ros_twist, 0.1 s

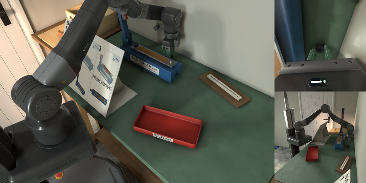R 717 178 26, 0 -1 -100, 89 46 -1, 26. Base. Camera 144 -604 736, 29 64 -71, 87 -48 -7

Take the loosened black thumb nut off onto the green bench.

twist: {linear: {x: 0.001, y: -0.004, z: -0.028}, angular: {x: 0.00, y: 0.00, z: 0.00}}
gripper: {position: 0.020}
cmd_vel: {linear: {x: 0.000, y: 0.000}, angular: {z: 0.00}}
